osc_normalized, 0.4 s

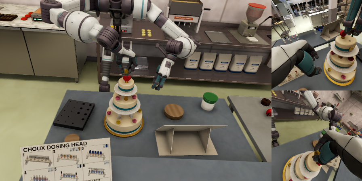R 694 141 405, -1 0 -100, -52 85 1, 16, tips 22 40 153, 30 77 154, 5 77 154. L 668 325 308, 2 -35 -94, -100 -2 -1, 38, tips 21 -29 153, 30 -88 154, 6 -87 154. Base. Camera 1684 205 1021, -79 1 -61, -5 100 8

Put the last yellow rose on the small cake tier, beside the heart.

[0.001, 0.014, -0.010, 0.000, 0.002, 0.028, 0.97, 0.000, 0.000, 0.000, 0.000, 0.000, 0.000, 0.000, 0.000, 0.000, 0.000, 0.000, 0.000, 0.000, 0.000, 0.000, 0.36, 0.000, 0.000, 0.000, 0.000, 0.000, 0.000, 0.000, 0.000, 0.000, 0.000, 0.000, 0.000]
